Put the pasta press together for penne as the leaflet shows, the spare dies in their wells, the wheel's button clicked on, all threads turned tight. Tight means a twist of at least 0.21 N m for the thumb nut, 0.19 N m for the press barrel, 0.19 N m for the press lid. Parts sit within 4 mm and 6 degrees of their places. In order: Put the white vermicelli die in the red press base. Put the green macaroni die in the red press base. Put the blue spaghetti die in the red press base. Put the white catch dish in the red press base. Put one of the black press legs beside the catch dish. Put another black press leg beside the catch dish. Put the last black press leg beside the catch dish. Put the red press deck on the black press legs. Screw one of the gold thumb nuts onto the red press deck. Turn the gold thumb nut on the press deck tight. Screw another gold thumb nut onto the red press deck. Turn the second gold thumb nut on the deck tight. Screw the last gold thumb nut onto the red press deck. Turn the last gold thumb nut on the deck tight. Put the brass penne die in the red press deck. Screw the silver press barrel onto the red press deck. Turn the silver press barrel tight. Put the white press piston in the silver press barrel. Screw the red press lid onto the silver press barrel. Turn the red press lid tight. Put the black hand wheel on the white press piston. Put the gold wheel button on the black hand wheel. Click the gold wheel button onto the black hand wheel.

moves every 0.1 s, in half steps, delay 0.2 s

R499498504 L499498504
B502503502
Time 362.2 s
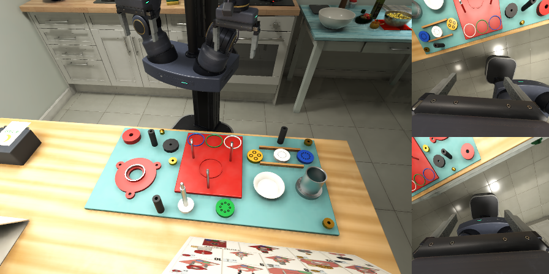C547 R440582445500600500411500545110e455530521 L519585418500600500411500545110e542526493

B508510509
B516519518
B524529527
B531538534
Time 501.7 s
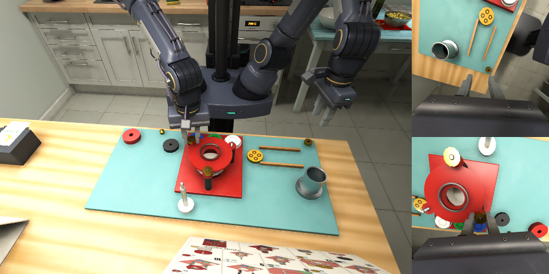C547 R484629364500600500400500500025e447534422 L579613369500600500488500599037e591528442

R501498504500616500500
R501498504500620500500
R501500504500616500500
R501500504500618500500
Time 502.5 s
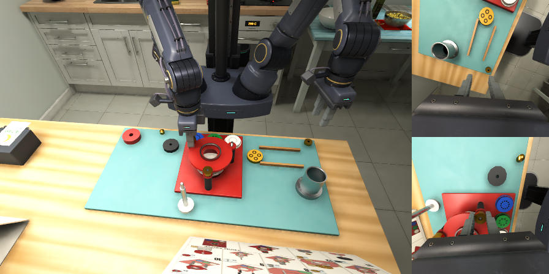C547 R484630364500600500524500597025e460530427 L579613369500600500488500599037e591527442

R502498502500570500500
R502498502498526500500
hold
R500500502500500500500
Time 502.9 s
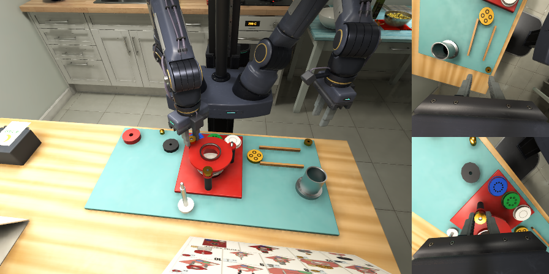C547 R484630364500600500577500564026e465529428 L579613369500600500488500599037e591527442

hold
hold
hold
R497498504500452500500
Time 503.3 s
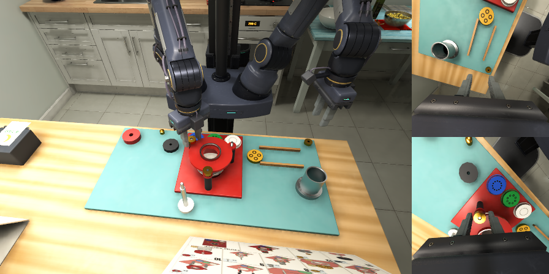C547 R485630364500600500577500564037e465529428 L579613369500600500488500599037e591527442

R497498504500404500500
R498498502500384500500
R500498502500382500500
R500498502500380500500
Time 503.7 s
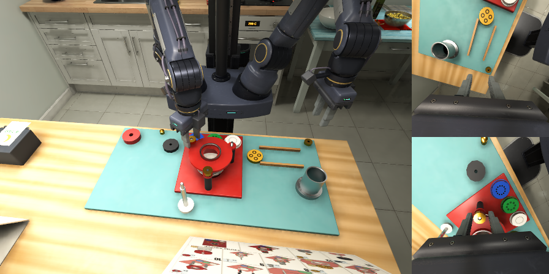C547 R484630364500600500543500590037e461530427 L579613369500600500488500599037e591527442

R500500502500378500500
R500500502500380500500
R500500502500380500500
R497498504500384500500e464512487
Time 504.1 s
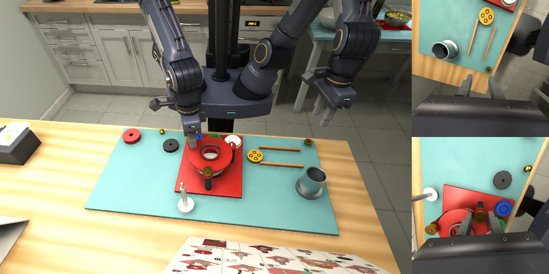C547 R485630364500600500459500591037e454531425 L579613369500600500488500599037e591527442

R498498502500380500500
R498498502500382500500
R500500502500380500500
R500500502500382500500
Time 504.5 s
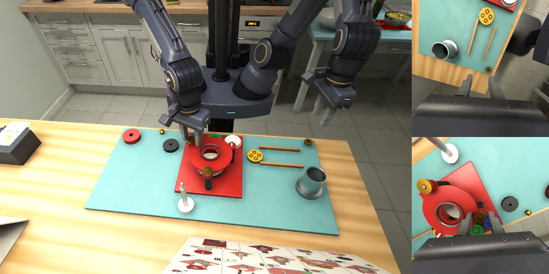C547 R484629364500600499405500530037e447533423 L579613369500600500488500599037e591527442

R500500502500380500500
R500498502500380500500
R499498504500382500500
R500498502500382500500
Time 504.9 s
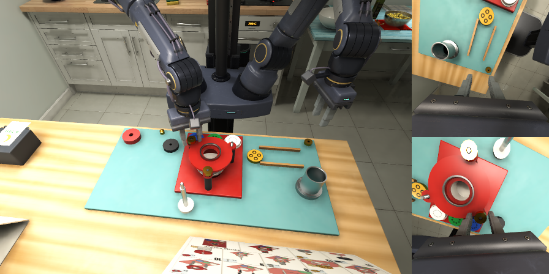C547 R484630364500600500415500447037e442536420 L579613369500600500488500599037e591527442

R500500502500382502500
R498500502500380502500
R500500502500380500500
R500498502500382500500
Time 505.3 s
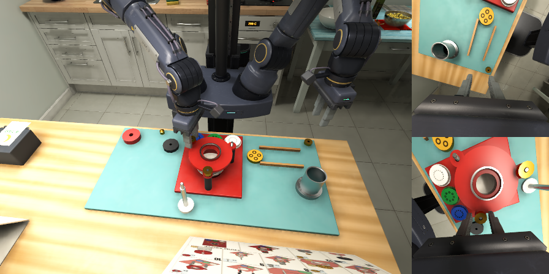C547 R485630364500600500485500401037e437539418 L579613369500600500488500599037e591527442

R500498502500388500477
R500498502500430500500e482516490
R500500502500472500500
hold
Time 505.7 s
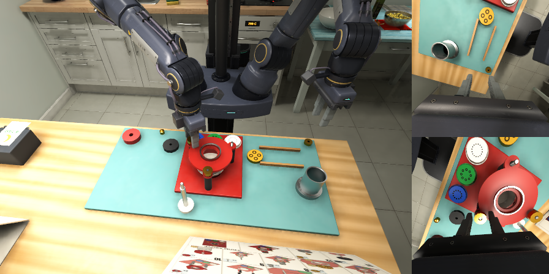C547 R485629364500600500560500420037e433542416 L579613369500600500488500599037e591527442

hold
R500498502
hold
hold
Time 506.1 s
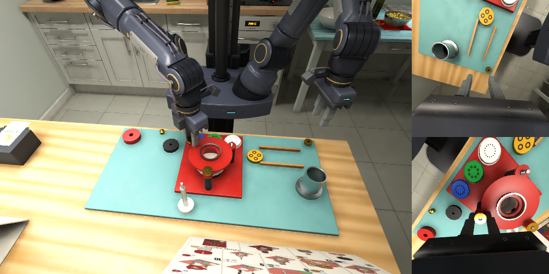C547 R484630364500600500564500423025e432543415 L579613369500600500488500599037e591528442

R500498502500548500500
R500498502498596500500
R500498502498618500500
R499498504500618500500
R499498504500620500500
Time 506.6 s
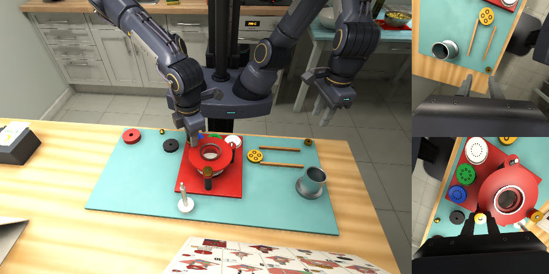C547 R484630364500600500526500403025e436540417 L579613369500600500488500599037e591528442

R499498504500620500500
R499498504498618500500
R499498504498620500500
R499498504500620500500
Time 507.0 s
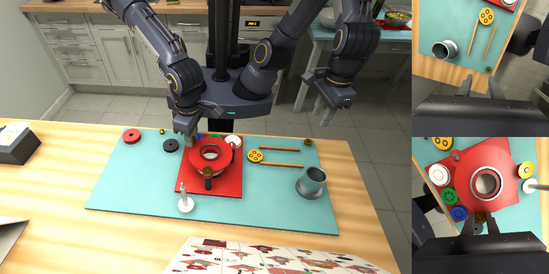C547 R484630364500600500445500417025e441537420 L579613369500600500488500599037e591528442

R499498504500618500500
R499498504500622500500
R499498504500622500500
R501498504500618500500e521492508
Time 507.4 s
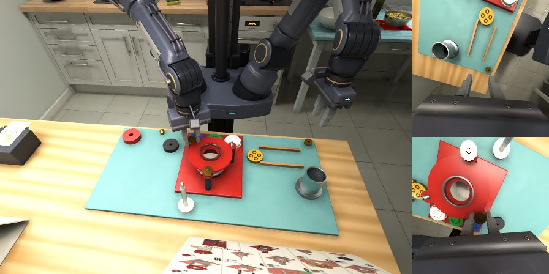C547 R484630364500600500401500488025e447534422 L579613369500600500488500599037e591528442

R501498504500620500500
R501498504500618500500
R501498504500620500500
R501498504500618500500
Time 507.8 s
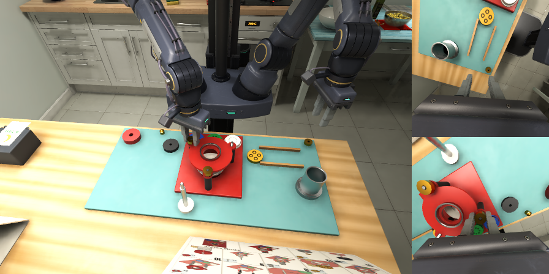C547 R484630364500600500426500568025e452532424 L579613369500600500488500599037e591528442

R501498504500618500500
R501498504500616500500
R501498504500618500500
R501498504500618500500
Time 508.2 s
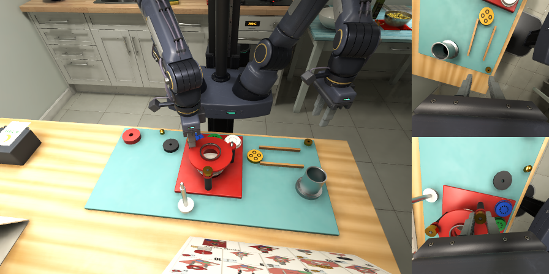C547 R484630364500600500503500600025e458530426 L579613369500600500488500599037e591528442

R502498502498612500512
R502498502498574500500
hold
R502498502500504500500
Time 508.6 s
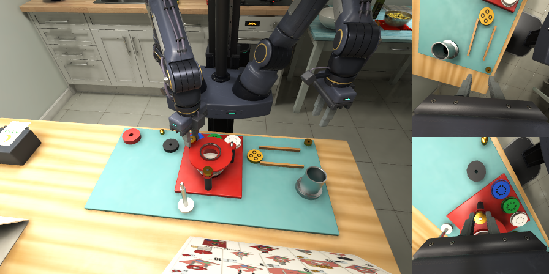C547 R484630364500600500574500567025e465530428 L579613369500600500488500599037e591528442

hold
hold
hold
hold
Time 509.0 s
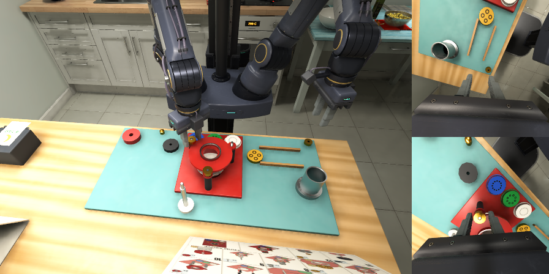C547 R485630364500600500577500563037e465530428 L579613369500600500488500599037e591528442

R498500502500452500500
R498500502500406500500
R498498502500384500500
R500498502500384500500
R500498502500380500500
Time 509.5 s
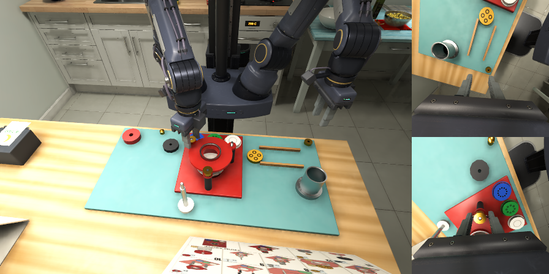C547 R484630364500600500545500590037e462530427 L579613369500600500488500599037e591528442

R497498504500382500500e462508488
R497498504500386500500
R498500502500382500500
R500500502500382500500
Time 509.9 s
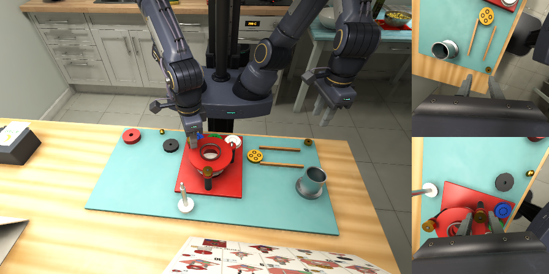C547 R484630364500600500453500588037e453532425 L579613369500600500488500599037e591528442

R500498502500384500500
R500498502500382500500
R500498502500382500500
R500500502500380500500
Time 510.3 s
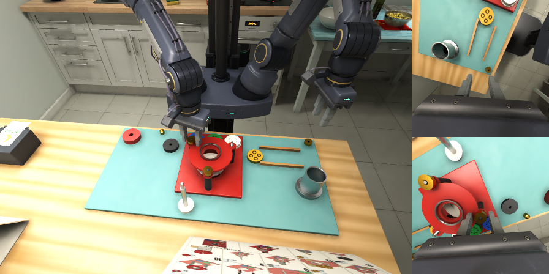C547 R484630364500600500403500524037e448533423 L579613369500600500488500599037e591528442

R500500502500384500500
R499500504500384500500
R499498504500384500500
R500498502500382500500
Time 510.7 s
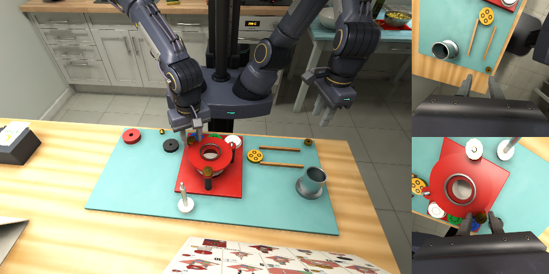C547 R485630364500600500418500442037e442536421 L579613369500600500488500599037e591528442

R500500502500384500500
R500500502500384500500e472520484
R498498502500380500500
R498498502500384500500
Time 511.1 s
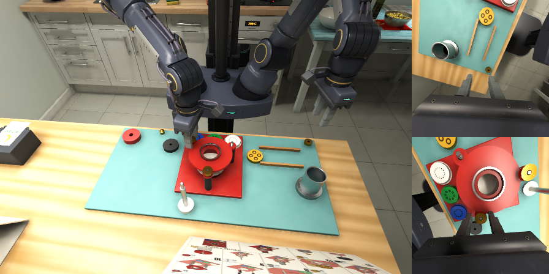C547 R485630364500600500489500401037e437539418 L579613369500600500488500599037e591528442

R500500502500382500500
R502500502498380500500
R500498502498382500500
R499498504500382500500
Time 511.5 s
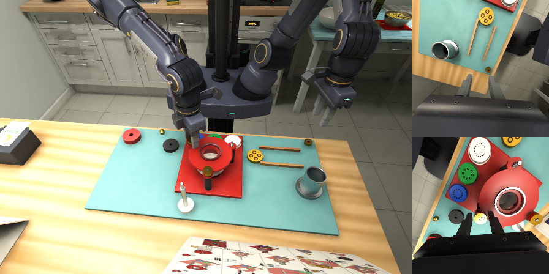C547 R485630364500600500567500426037e432543415 L579613369500600500488500599037e591528442

R498498502500392500477
R500500502500430500500
R500500502e491510492
hold
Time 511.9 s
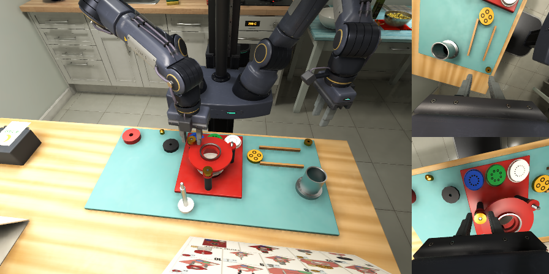C547 R484630364500600500599500489033e428547413 L579613369500600500488500599037e591528442

hold
hold
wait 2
R500498502498546500500
R500498502498594500500
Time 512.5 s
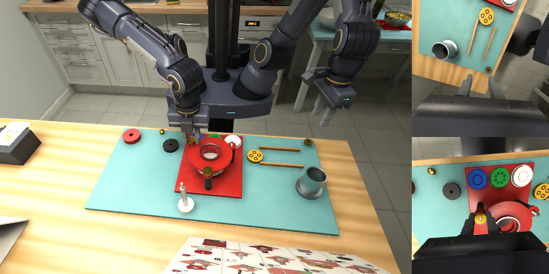C547 R484630364500600500600500490025e428547413 L579613369500600500488500599037e591527442

R500498502500616500500
R500498502500616500500
R500498502500618500500
R500498502500620500500
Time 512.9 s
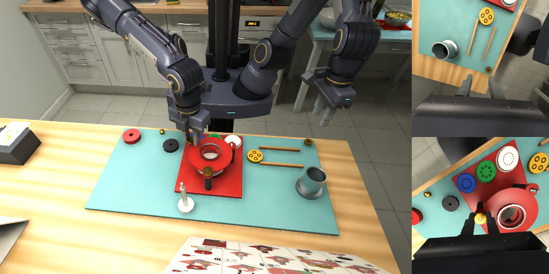C547 R484630364500600500575500433025e432543415 L579613369500600500488500599037e591527442

R500498502500620500500
R499498504500618500500
R499498504500618500500
R499498504500620500500e518488510
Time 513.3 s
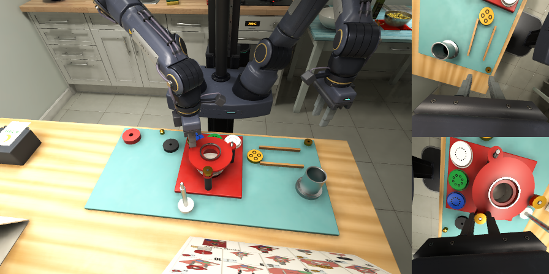C547 R485630364500600500498500400025e438539418 L579613369500600500488500599037e591527442

R499498504500620500500
R499498504500618500500
R499498504500618500500
R499498504500616500500
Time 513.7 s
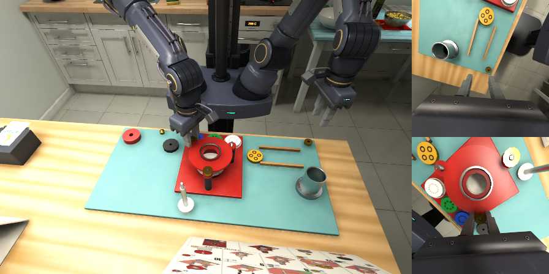C547 R484630364500600500423500436025e442536420 L579613369500600500488500599037e591527442

R499498504500616500500
R499498506500620500500
R501498506500620500500
R501498504500618500500
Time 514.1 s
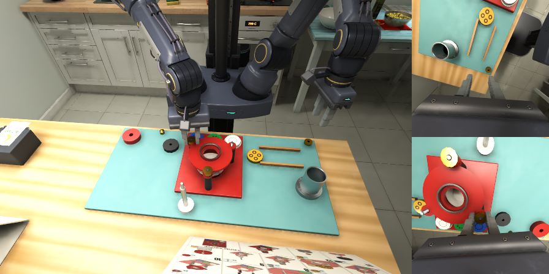C547 R484630364500600500401500515025e448533422 L579613369500600500488500599037e591527442

R501498504500620500500
R501498504500620500500
R501498504500618500500
R501498504500616500500
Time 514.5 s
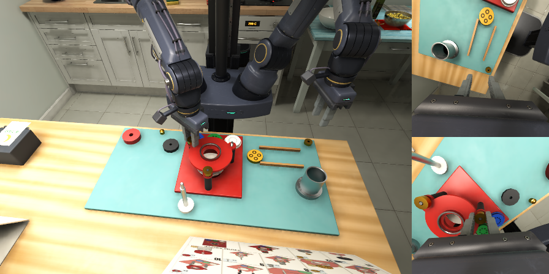C547 R484630364500600500447500585025e454531425 L579613369500600500488500599037e591527442

R501498504500616500500
R501498504500618500500e527496507
R502498502500618500500
R502498502500610500512
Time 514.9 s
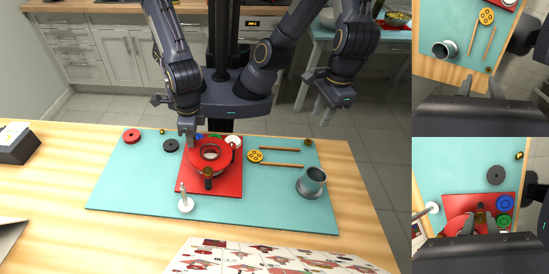C547 R484630364500600500527500596025e460530427 L579613369500600500488500599037e591528442

R502498502500570500500
R502498502500528500500
hold
hold
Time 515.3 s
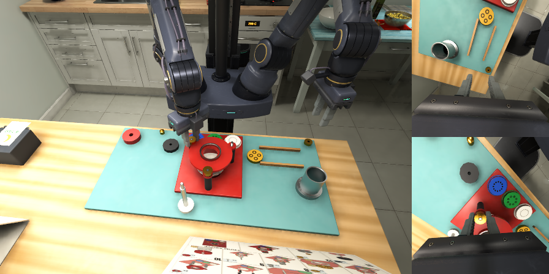C547 R484630364500600500579500561025e465530428 L579613369500600500488500599037e591528442

hold
hold
hold
hold
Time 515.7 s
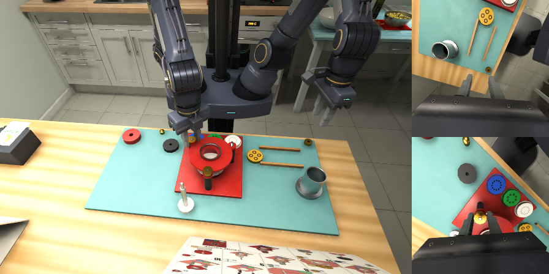C547 R485630364500600500580500560037e465530428 L579613369500600500488500599037e591528442

hold
hold
R498500502500452500500
R498500502500404500500
R500498502500382500500
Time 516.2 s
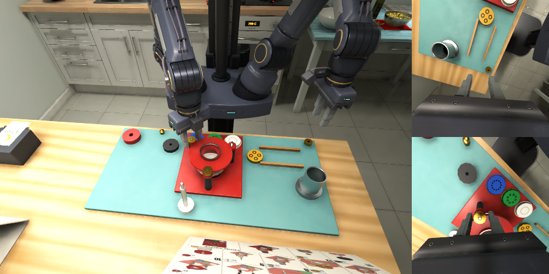C547 R485630364500600500572500570037e464530427 L579613369500600500488500599037e591528442

R500498502500382500500
R500498502500380500500
R497498504500382498500
R499498504500380498500
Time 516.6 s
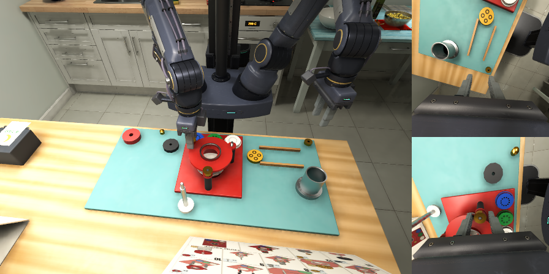C547 R485630364499600500495500600037e457531425 L579613369500600500488500599037e591528442

R500500502500380500500
R500500502500380500500
R500498502500382500500
R498498502500380500500
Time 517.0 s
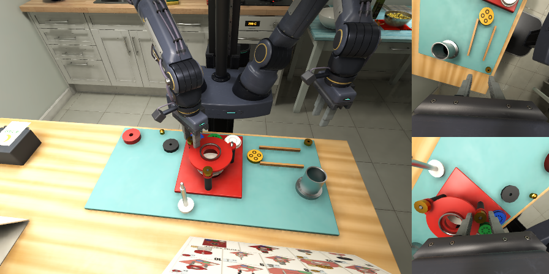C547 R485630364500600500421500562037e451532423 L579613369500600500488500599037e591528442

R498498502500382500500
R500500502500380500500
R500500502500380500500e468516486
R499500504500380500500
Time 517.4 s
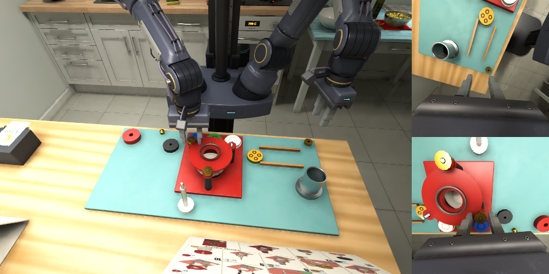C547 R484630364500600500402500481037e445534421 L579613369500600500488500599037e591528442

R497498504500380500500
R500498502500382500500
R500500502500380500500
R500500502500382500500
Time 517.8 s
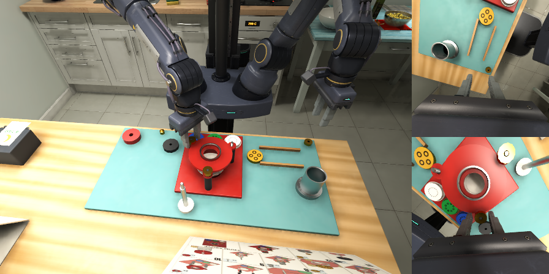C547 R485630364500600500450500413037e439538419 L579613369500600500488500599037e591528442

R500498502500380500500
R500498502500382500500
R498500502500388500477
R498500502498430500500
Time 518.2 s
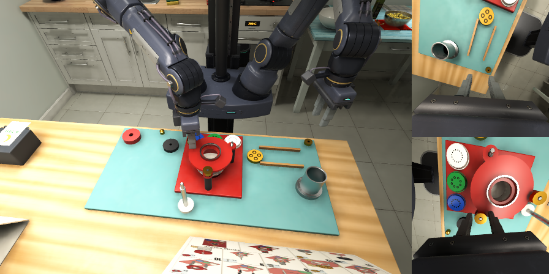C547 R485630364500600500534500406037e435541416 L579613369500600500488500599037e591528442

R500498502498470500500
hold
hold
hold
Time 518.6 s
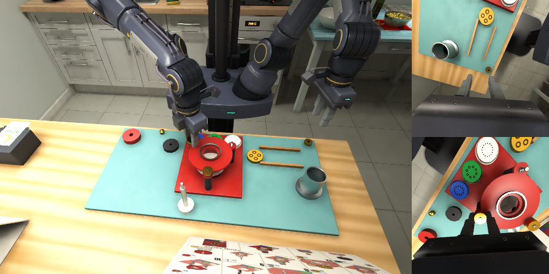C547 R484630364500600500561500421025e433542416 L579613369500600500488500599037e591528442

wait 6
R501498504500548500500
R501498504500596500500e515488505
R501498504500620500500
R501498504500622500500
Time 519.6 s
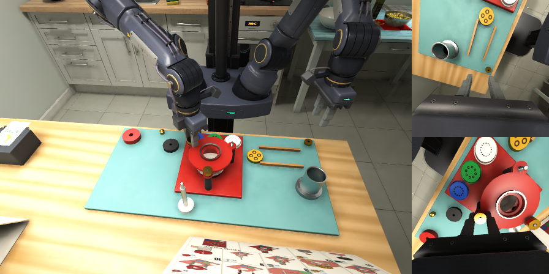C547 R484630364500600500543500410025e434541416 L579613369500600500488500599037e591527442

R501498504500622498500
R501498504500622498500
R501498504500620500500
R501498504500622500500
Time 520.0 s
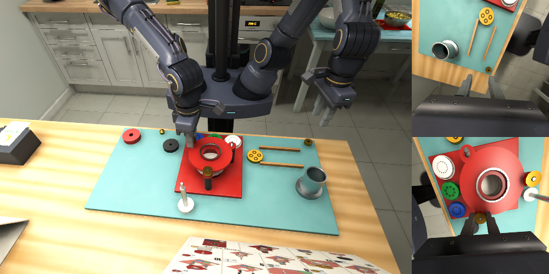C547 R484630364500600500460500409025e439537419 L579613369500600500488500599037e591527442

R501498504500622498500
R501498504500622498500
R501498504500622500500
R501498504500622500500
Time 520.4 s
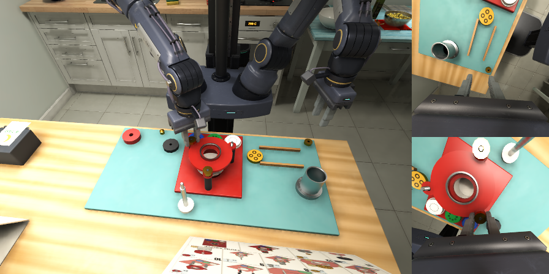C547 R484630364500600500408500462025e444535421 L579613369500600500488500599037e591527442

R501498504500620500500
R501498504500622500500
R501498504500622500500
R501498504498624500500e525494509
